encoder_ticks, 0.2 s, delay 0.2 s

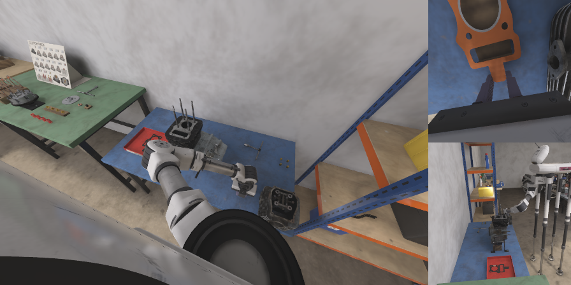R joints -62 80 126 126 -58 -68 -73, 555 -5 29, 1 1 -100, -1 -100 -1, 27. Torso joints 666. Base. Head 21 50. Camera 242 28 793, 60 23 -77, 36 -93 0
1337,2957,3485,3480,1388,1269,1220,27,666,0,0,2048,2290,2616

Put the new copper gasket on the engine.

1332,2971,3468,3498,1371,1258,1219,0,666,0,0,2048,2291,2616
